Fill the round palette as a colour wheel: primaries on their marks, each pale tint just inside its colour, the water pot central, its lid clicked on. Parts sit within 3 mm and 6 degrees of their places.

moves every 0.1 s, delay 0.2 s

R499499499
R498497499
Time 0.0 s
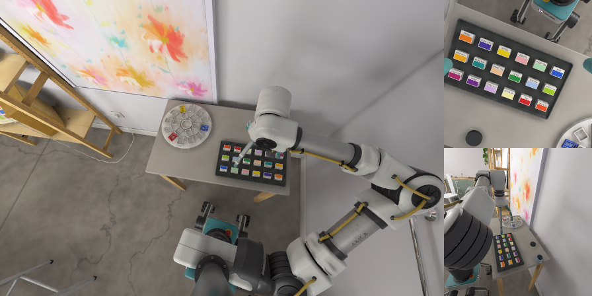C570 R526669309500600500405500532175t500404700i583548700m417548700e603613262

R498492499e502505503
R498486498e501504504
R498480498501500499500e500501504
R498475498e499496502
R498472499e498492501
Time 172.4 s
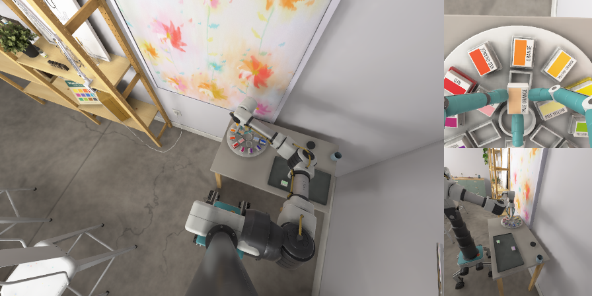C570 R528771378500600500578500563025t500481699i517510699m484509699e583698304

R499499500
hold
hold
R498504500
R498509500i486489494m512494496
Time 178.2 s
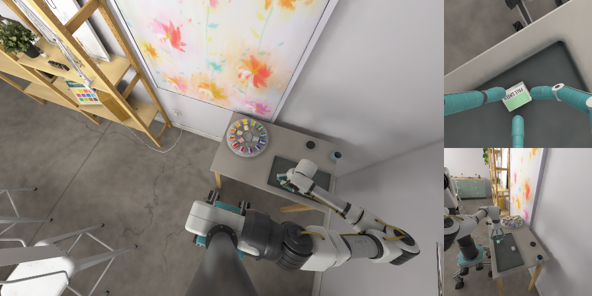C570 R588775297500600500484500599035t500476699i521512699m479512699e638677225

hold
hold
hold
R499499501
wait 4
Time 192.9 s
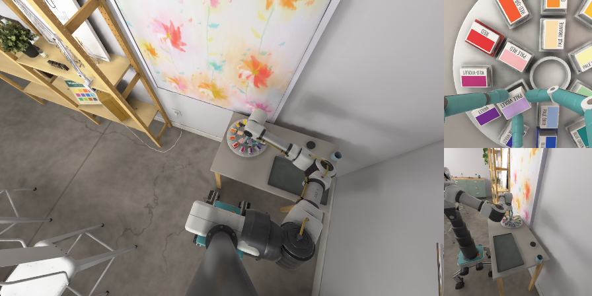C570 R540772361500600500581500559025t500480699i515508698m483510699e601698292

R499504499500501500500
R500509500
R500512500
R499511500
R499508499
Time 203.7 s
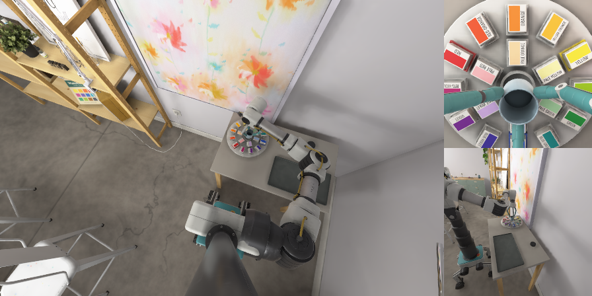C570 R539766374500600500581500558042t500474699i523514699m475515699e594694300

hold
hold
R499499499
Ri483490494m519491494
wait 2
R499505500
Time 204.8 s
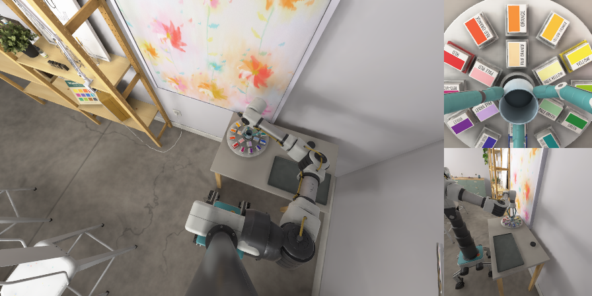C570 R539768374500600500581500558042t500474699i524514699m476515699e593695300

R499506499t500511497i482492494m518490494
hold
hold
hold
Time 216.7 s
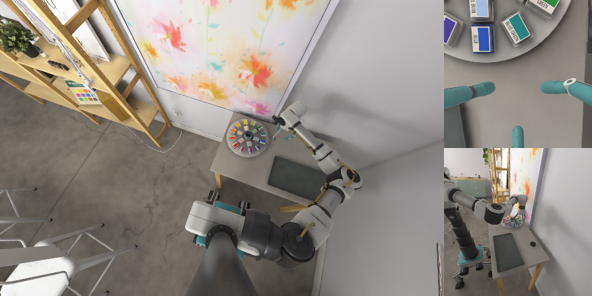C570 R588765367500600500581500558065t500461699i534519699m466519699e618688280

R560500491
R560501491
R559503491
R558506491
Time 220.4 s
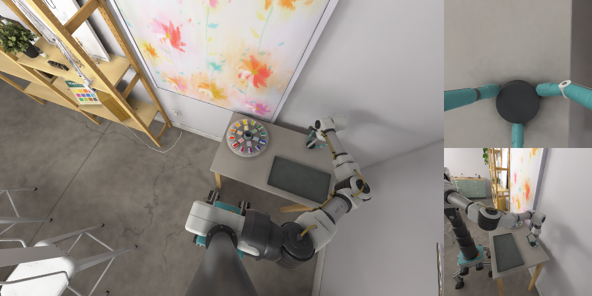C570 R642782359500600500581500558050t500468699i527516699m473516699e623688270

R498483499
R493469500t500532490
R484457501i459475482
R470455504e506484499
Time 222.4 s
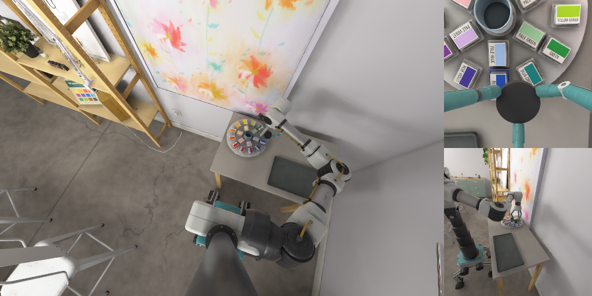C570 R564763370500600500581500558048t500470698i526516699m474516699e610690288

R446503506
R457504504
R471505502
R484503501
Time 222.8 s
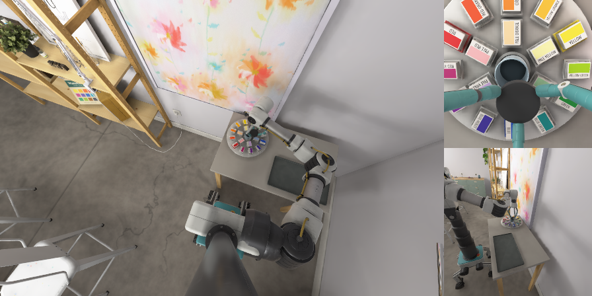C570 R544764373500600500581500558048t500470698i526515699m474516699e599692297

R493501500
R497500500
hold
hold
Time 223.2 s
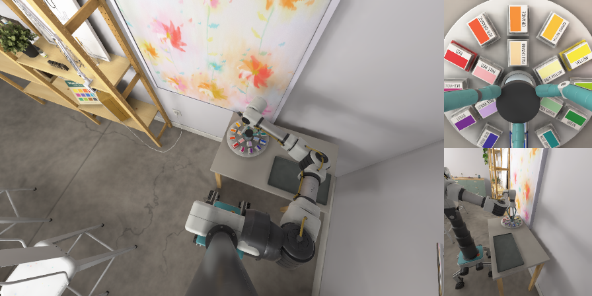C570 R539765373500600500581500558048t500470698i526515699m474516699e594693300

hold
hold
hold
R500499499
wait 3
R499500500
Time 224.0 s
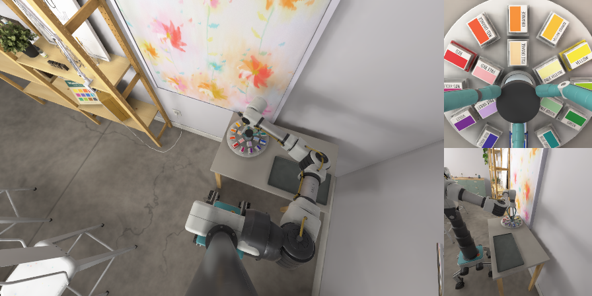C570 R539765373500600500581500558048t500470698i526515699m474516699e594693300

R499502500
R499503500
R499504500
R499505499t500531491m539473482
R498506499
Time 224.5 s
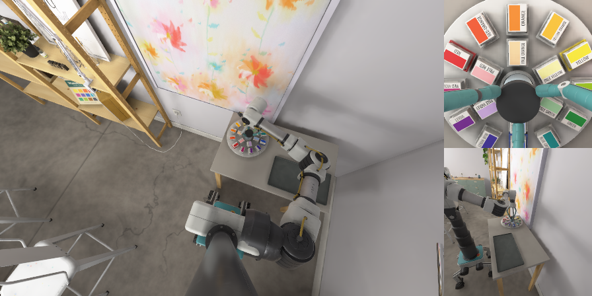C570 R539766374500600500581500558048t500470698i526515699m474516699e594694300

R498505499
R498504500
hold
hold
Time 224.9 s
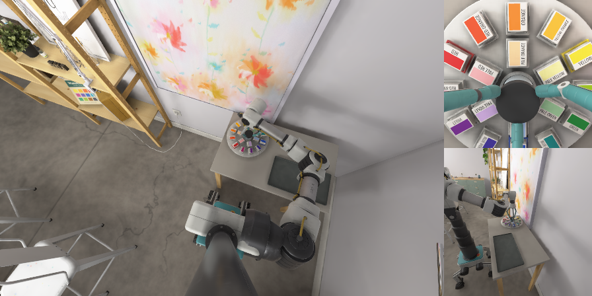C570 R539769374500600500581500558048t500469698i526515699m473515699e594695300

R499499499
hold
Rt500532490i461474482m541475482
hold
R499502499
R499505499
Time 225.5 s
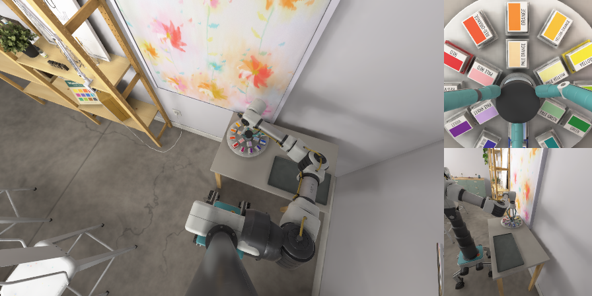C570 R539769374500600500581500558048t500470698i526515699m473515699e593695300

R499507499
R500509499
R500510499
R500509499
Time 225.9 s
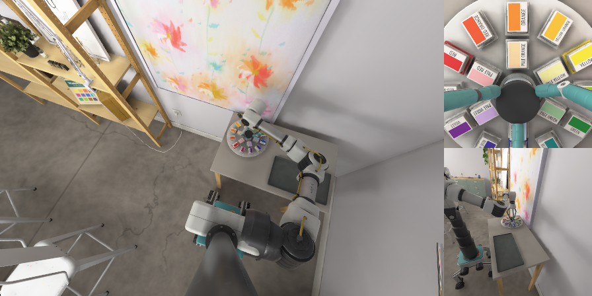C570 R539770374500600500581500558048t500470698i526515698m474515699e593696300

hold
R499509499
hold
Rt500533489i460478483m541477483
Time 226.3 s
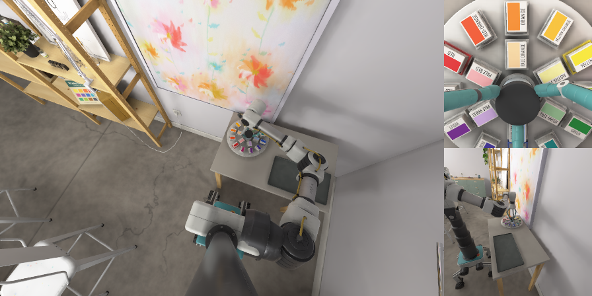C570 R539771375500600501581500558047t500470698i526513698m474515698e593696301

hold
hold
R500505499
R500502499
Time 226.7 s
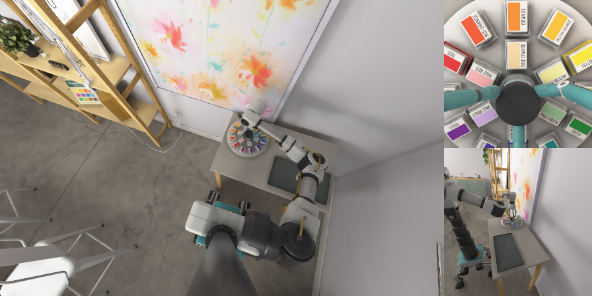C570 R539771375500600500581500558047t500470697i526514698m474516698e593696301

R500500499
R500499499t500524493i469483489m531481489
Rt500508498i489494497m511493497
Rt500499500i501500500m499500500
Rt500499500
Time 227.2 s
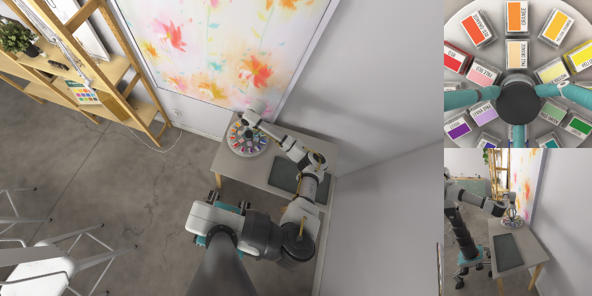C570 R539771374500600500581500558047t500470697i526514698m474516698e593696300

Rt500499500i501501500m499501500
Rt500499500i501501500m499501500
Rt500498500i502501500m498501500
Ri501501500
hold
Rt500499501i502502500m498501500
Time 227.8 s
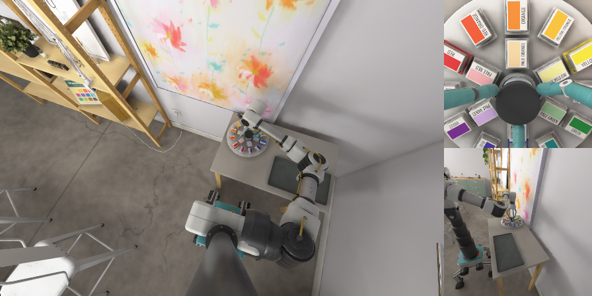C570 R539771374500600500581500558056t500466698i530516699m471518699e593696299

R498498499t500498502i503502501m497501501
R498493499
R499486499t500498501
R499481500e504489503
R498477500t500497500i502502500m498501500
R492470502t500492500i507504500m493504500
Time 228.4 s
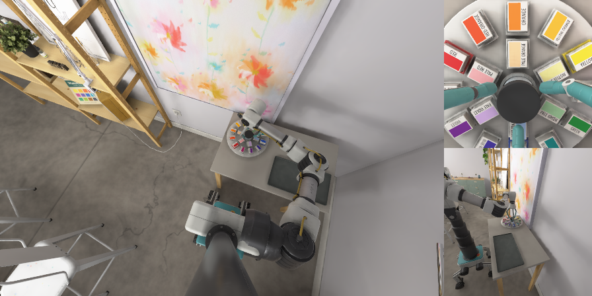C570 R539769374500600500581500558062t500463700i533518699m467519700e594695299

R486461505t500487500i511507500m489506500
R480455507t500485500i514508500m486508500
R478453508
R479455508t500495500i505503500
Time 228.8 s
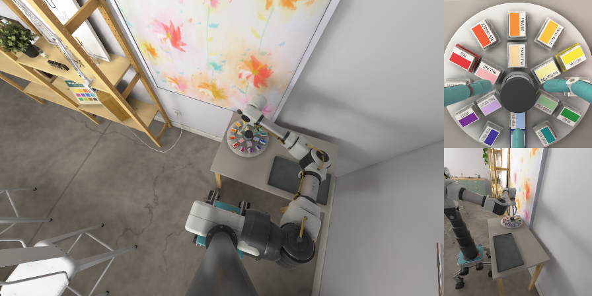C570 R537759375500600500581500558079t500454700i539523700m461523700e593690302

R481459507
R486467505e490480512
R489476503e493485508
R494486502
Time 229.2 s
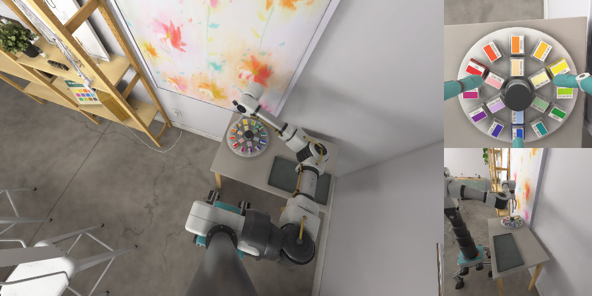C570 R530743378500600500581500558100t500444700i549528700m451528700e588683308

hold
hold
hold
hold
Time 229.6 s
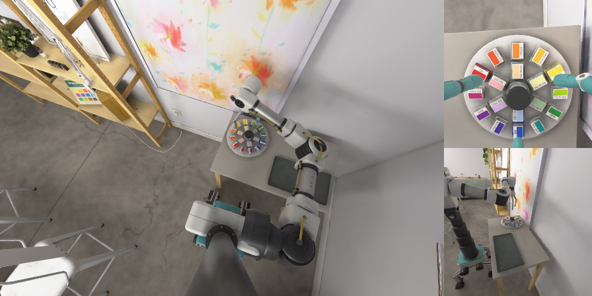C570 R527737379500600500581500558100t500444700i549528700m451529700e587679310

hold
hold
hold
R498498499
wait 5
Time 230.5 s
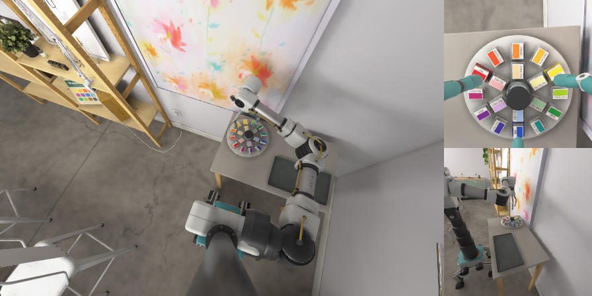C570 R527736379500600500581500558100t500444700i549528700m451529700e587679310

hold
hold
hold
hold
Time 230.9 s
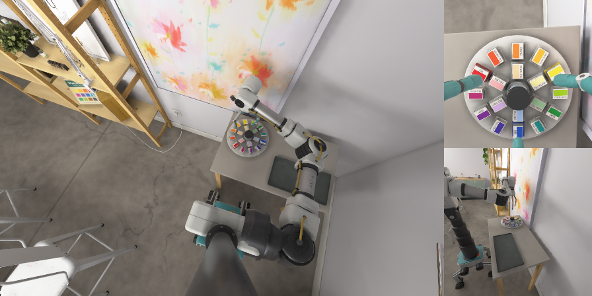C570 R527736379500600500581500558100t500444700i549528700m451529700e586679310

done
